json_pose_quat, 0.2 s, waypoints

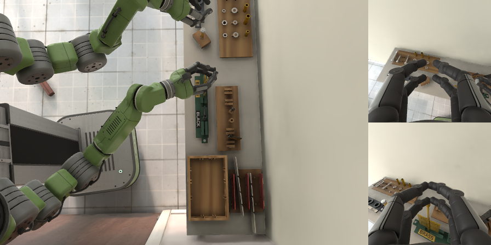R 625 131 214, 91 26 -33, 27 -96 0, 0, tips 19 -8 146, 18 4 146, -18 7 146, -18 -6 146. L 619 308 321, 73 6 -69, 8 -100 -1, 11, tips 18 13 146, 18 -14 147, -18 -14 146, -18 14 146. Camera 495 -158 1261, 2 14 -99, 99 -14 0
{"right": {"position": [0.625, 0.131, 0.214], "rotation": [0.081, -0.808, -0.111, -0.573], "gripper": 0.000, "thumb": [0.019, -0.008, 0.146], "index": [0.018, 0.004, 0.146], "middle": [-0.018, 0.007, 0.146], "ring": [-0.018, -0.006, 0.146]}, "left": {"position": [0.619, 0.308, 0.321], "rotation": [0.019, -0.917, -0.036, -0.396], "gripper": 0.011, "thumb": [0.018, 0.013, 0.146], "index": [0.018, -0.014, 0.147], "middle": [-0.018, -0.014, 0.146], "ring": [-0.018, 0.014, 0.146]}}

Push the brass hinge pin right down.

{"right": {"position": [0.625, 0.130, 0.207], "rotation": [0.077, -0.811, -0.113, -0.569], "thumb": [0.019, -0.006, 0.144], "index": [0.018, 0.001, 0.145], "middle": [-0.018, 0.003, 0.144], "ring": [-0.018, -0.002, 0.144]}, "left": {"thumb": [0.018, 0.014, 0.146]}}
